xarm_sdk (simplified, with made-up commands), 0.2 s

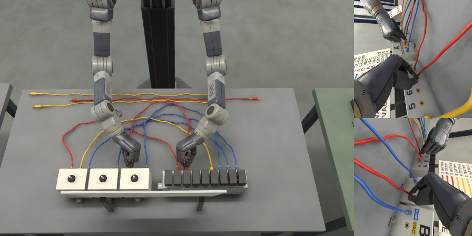R 666 -100 58, 67 -11 -73, 21 98 4, 0, tips 15 39 125, 17 55 127, 6 44 69, -10 41 62, -22 40 56. L 672 123 61, 73 -1 -69, -4 100 -5, 0, tips 17 -39 123, 17 -53 123, 7 -43 69, -10 -41 62, -21 -40 56. Base. Camera 1076 81 1202, -47 1 -88, 1 100 0
right.set_servo_cartesian([666.2, -100.3, 58.0, 176.7, 43.0, 165.7])
right.set_gripper_position(0)
right.move_thumb(14.6, 38.5, 125.4)
right.move_index(16.7, 54.8, 126.5)
right.move_middle(6.5, 44.0, 69.4)
right.move_ring(-10.0, 41.2, 61.8)
right.move_little(-21.7, 39.9, 55.8)
left.set_servo_cartesian([672.4, 122.7, 61.3, -176.0, 46.4, -175.1])
left.set_gripper_position(0)
left.move_thumb(17.3, -39.4, 123.1)
left.move_index(17.2, -53.0, 123.5)
left.move_middle(6.6, -43.3, 69.5)
left.move_ring(-9.5, -41.3, 61.8)
left.move_little(-21.5, -39.9, 56.0)
base.move(0.0, 0.0, 0.0)

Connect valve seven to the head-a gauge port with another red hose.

right.set_servo_cartesian([666.6, -102.0, 56.1, 176.6, 43.4, 165.6])
right.move_thumb(15.7, 49.5, 122.3)
right.move_index(18.0, 42.7, 122.8)
right.move_middle(6.5, 44.0, 68.8)
right.move_ring(-10.1, 41.2, 61.2)
right.move_little(-20.9, 39.9, 55.0)
left.set_servo_cartesian([670.9, 123.6, 55.9, -176.1, 46.3, -175.1])
left.move_thumb(15.6, -42.4, 122.2)
left.move_index(17.4, -50.9, 122.9)
left.move_middle(6.6, -43.2, 69.5)
left.move_ring(-9.5, -41.3, 61.9)
left.move_little(-21.1, -39.7, 55.3)
base.move(0.6, 0.0, 0.0)
